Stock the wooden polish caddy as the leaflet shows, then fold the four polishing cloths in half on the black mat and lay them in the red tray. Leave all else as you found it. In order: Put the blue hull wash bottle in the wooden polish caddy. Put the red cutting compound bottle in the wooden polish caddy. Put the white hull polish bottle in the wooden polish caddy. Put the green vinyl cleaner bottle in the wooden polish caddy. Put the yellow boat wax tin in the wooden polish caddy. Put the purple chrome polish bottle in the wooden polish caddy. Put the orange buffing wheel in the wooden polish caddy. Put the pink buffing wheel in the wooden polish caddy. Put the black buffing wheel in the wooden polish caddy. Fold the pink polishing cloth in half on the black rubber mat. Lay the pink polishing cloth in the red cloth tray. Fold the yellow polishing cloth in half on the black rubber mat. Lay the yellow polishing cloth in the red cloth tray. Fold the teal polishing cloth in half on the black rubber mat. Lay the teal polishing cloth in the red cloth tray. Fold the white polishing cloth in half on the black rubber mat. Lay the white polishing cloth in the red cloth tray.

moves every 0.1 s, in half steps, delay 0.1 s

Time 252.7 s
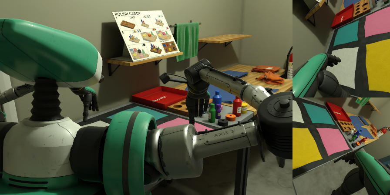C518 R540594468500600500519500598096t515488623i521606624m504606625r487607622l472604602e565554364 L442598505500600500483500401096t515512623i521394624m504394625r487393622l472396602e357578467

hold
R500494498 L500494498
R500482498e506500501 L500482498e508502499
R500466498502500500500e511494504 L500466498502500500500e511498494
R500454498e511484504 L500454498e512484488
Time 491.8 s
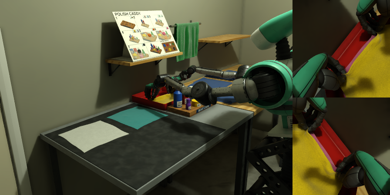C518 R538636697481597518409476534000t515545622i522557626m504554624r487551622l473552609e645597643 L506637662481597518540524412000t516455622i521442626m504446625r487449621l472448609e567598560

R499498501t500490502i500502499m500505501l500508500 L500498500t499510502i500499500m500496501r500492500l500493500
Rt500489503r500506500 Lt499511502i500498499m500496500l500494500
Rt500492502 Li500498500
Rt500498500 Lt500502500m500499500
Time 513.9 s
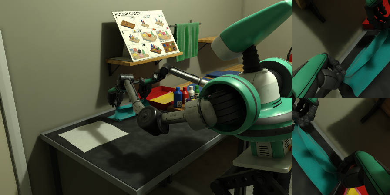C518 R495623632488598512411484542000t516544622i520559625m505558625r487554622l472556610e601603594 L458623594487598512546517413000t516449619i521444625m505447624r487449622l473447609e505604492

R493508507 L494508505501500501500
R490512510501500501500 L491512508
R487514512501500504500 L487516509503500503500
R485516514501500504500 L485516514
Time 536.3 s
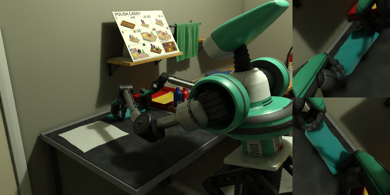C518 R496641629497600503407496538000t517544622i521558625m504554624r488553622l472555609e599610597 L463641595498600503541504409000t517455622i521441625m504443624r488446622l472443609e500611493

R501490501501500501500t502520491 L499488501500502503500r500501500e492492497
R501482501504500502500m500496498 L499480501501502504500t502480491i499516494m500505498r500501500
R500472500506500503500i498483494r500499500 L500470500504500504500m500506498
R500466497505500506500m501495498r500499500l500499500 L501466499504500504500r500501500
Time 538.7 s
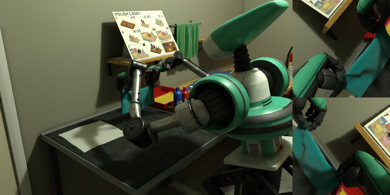C518 R504599615476594523411469532000t515545622i519557626m504552624r487549622l472551609e609606603 L471599580476594523538531413000t516454622i522441626m504443625r488448622l473446609e492609478

hold
hold
hold
hold
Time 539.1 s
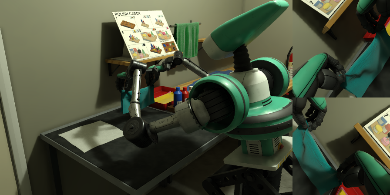C518 R504600615476594523411469532000t515545622i519557626m504552624r487549622l472551609e609606603 L471599580476594523538531413000t516454622i522441626m504443625r488448622l473446609e492609478

B500496500
B499489500
R503500503501500501500 B498479500
B497470500
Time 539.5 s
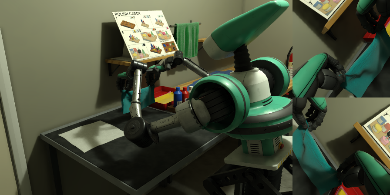C518 R506600617476594524411469532000t515545622i519557626m504552624r487549622l472551609e612606606 L474599583476594523538531413000t516454622i522441626m504443625r488448622l473446609e495609481

R507498504 L507498504 B496461500
B496454500
B495448500
B495443501
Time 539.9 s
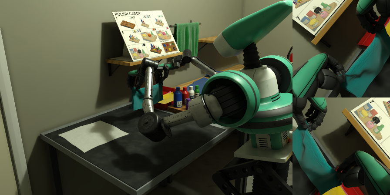C518 R521599630475594524411468532000t515545622i519557626m504552624r487549622l472551609e627606619 L488599596476594523538531413000t516454622i522441626m504443625r488448622l473446609e510609494

B494440501
B494438500
B494438500
B495439500
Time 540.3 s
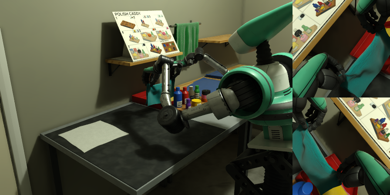C518 R541599648475594524411468532000t515545622i519557626m504552624r487549622l472551609e647606637 L509599613476594523538531413000t516454622i522441626m504443625r488448622l473446609e529609511

B495442500
B495446500
B496452500
B496459500
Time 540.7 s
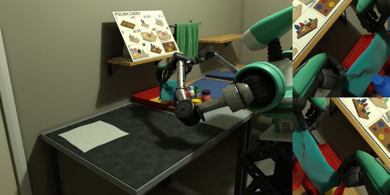C518 R559599664475594523411468532000t515545622i519557626m504552624r487549622l472551609e664606652 L526599629475594522538531413000t516454622i522441626m504443625r488448622l473446609e547609527

B497466500
B498475500
B499484500
hold
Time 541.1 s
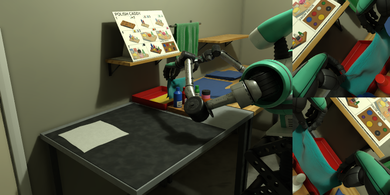C518 R567599672475594523411468532000t515545622i519557626m504552624r487549622l472551609e673606660 L535599637475594522538531413000t516454622i522441626m504443625r488448622l473446609e556609535

hold
hold
B500499500
hold
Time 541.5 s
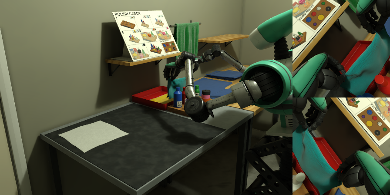C518 R567599671475594524411468532000t515545622i519557626m504552624r487549622l472551609e673606660 L534599636476594523538531413000t516454622i522441626m504443625r488448622l473446609e556609535

hold
hold
hold
hold
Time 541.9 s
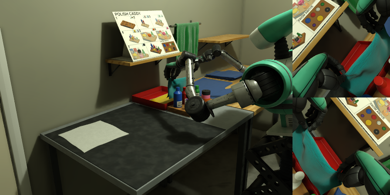C518 R567599671475594524411468532000t515545622i519557626m504552624r487549622l472551609e673606660 L535599637476594522538531413000t516454622i522441626m504443625r488448622l473446609e556609535

hold
R499500501 L499500501
R496500501 L496500501
R491498505 L491500505
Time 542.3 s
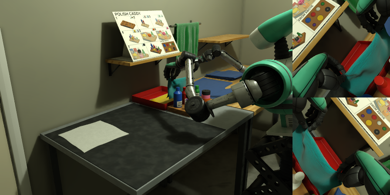C518 R567600672475594523411468532000t515545622i519557626m504552624r487549622l472551609e673606660 L534599637476594522538531413000t516454622i522441626m504443625r488448622l473446609e556609535

R488498508 L487500507
R484500509499500499500 L486500508
R483502508 L483502508
R481502509499500499500 L483504511
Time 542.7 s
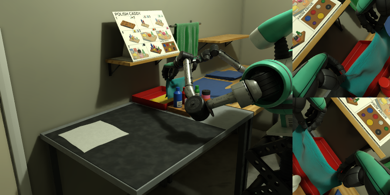C518 R564600673476594523410469532000t515545622i519557626m504552624r487549622l472551609e671605660 L532600639476594522538531413000t516454622i522441626m504443625r488448622l473446609e556609536

R483506511 L483506511500500497500
R485510511499500499500 L485510511
R487516509 L487516509499500499500
R488520511499502499500 L488520511497498497500
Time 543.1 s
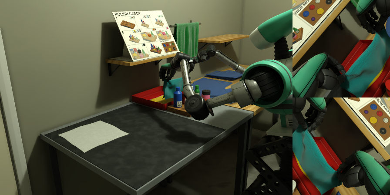C518 R560602676477595522410471532000t515545622i519557626m504552624r487549622l472551609e667605659 L528602641477595522538529412000t516454622i522441626m504443625r488448622l473446609e556608538

R487524512497502497500 L487522512
R485526514 L485526514499500499500
R484526515499500499500 L484528515
R481530518499500499500 L481528518499500499500
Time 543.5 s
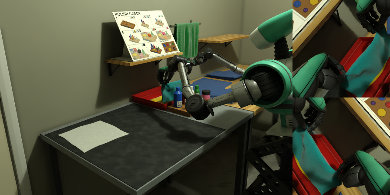C518 R557608679479596520410473534000t515545622i519557626m504552624r487549622l472551609e665605658 L525608644479596520539527412000t516454622i522441626m504443625r488448622l473446609e557609540

R480528519499500499500 L480530519499500499500
R478530520499500499500 L478530520499500499500
R478530520 L478530520499500499500
R478530520499500499500 L478530520
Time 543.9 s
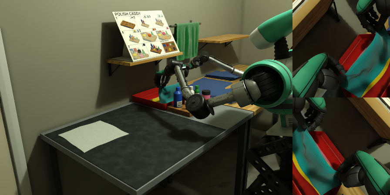C518 R552614683480596519409475534000t515545622i519557626m504552624r487549622l472551609e662605656 L520615648480596519540525412000t516454622i522441626m504443625r488448622l473446609e558608543

R478530520 L478530520499500499500
R478530520 L479528522
R480530519500500500500 L478528520
R481526518 L480526519
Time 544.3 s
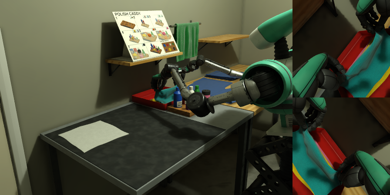C518 R548621688481596518409476534000t515545622i519557626m504552624r487549622l472551609e658605654 L515621653481597518540524411000t516454622i522441626m504443625r488448622l473446609e560607547

R481524515 L482524516
R482522516500500500500 L484522515
R484520515 L484522515
R484520515 L484520515
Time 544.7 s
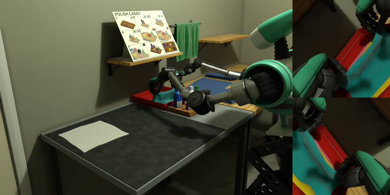C518 R544626691482597518409476534000t515545622i519557626m504552624r487549622l472551609e654604652 L511627656481597518540524411000t516454622i522441626m504443625r488448622l473446609e562606551

R484522515 L484520515
R484522515 L484522515
R484520515 L484522515
R485518514 L485518514
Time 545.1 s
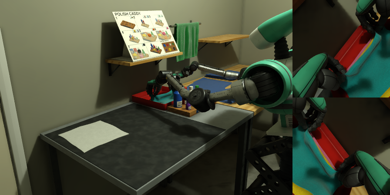C518 R541631694482597518409476534000t515545622i519557626m504552624r487549622l472551609e651602650 L509631660481597518540524411000t516454622i522441626m504443625r488448622l473446609e563605554

R488516511 L487514512
R491510508 L491510508
R496506504 L496504504
R499502501 L499502501
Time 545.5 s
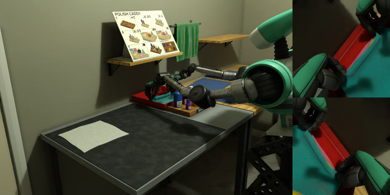C518 R538634696481597518409476534000t515545622i519557626m504552624r487549622l472551609e647600647 L506634662481597518540524411000t516454622i522441626m504443625r488448622l473446609e565602558

hold
R500500500
hold
hold
hold
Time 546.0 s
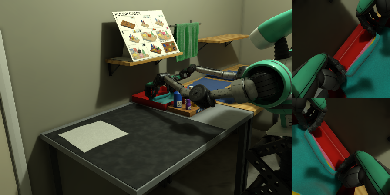C518 R538634696481597518409476534000t515545622i519557626m504552624r487549622l472551609e647600647 L506634662481596518540525412000t516454622i522441626m504443625r488448622l473446609e565602558

hold
L500498497
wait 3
R500498503 L499498501
R498498504 L496498504
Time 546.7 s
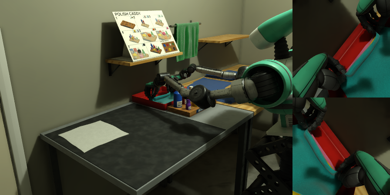C518 R538634697481597518409476534000t515545622i519557626m504552624r487549622l472551609e647600647 L506634662481597518540524412000t516454622i522441626m504443625r488448622l473446609e565602558

R496496504 L496498507
R494496505501500501500 L496498507
R496496507 L496496507500500503500
R497498508500500503500 L496496507m501506497
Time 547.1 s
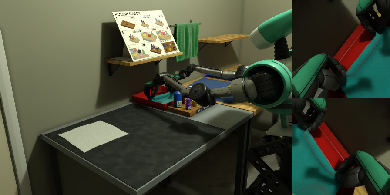C518 R537634698481596519409475534000t515545622i519557626m504552624r487549622l472551609e645598646 L504634663481596518540525412000t516454622i522441626m504443625r488448622l473446609e565599561

R497498506t502515493i501485494m500497499r500501500l500502500 L496498507t501486494i498514495m501505498r500499500l500499500
R497498503t501502499i501494497m500502500r500505500l500506500 L496498504t500499500i499506498m500501500r500496500l500495500
R496498501t500492502i501500499m500506501r500506499l500508500 Lt499509502i499501499m500499500r500494500l500494500
Rt499491502m500505501r500507500l500506500 L499498501t499511502i500500499m500498500r500494500l500494500
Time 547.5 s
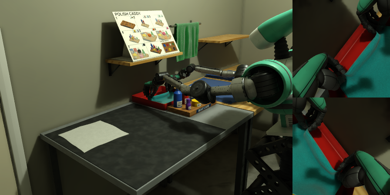C518 R536634699480596518409475534000t516543623i521557626m504555624r488553622l472556609e644596646 L504634664480596518539525411000t515457623i521442625m504443625r488445622l473442609e566598562

R497498500t499488502i500503500m500507501r500507500l500507500 Lt499513502i500497500m500496500r500495500l500495500
Rt499494501i500503500m500503501l500504500 L500498503t500507501m500497500
R499498501t500495500i500504500m500504500r500505500l500505500 L500498503t500504500i500496500m500497500r500496500l500496500
Rt500499500 L499496501i500497500m500497500l500497500
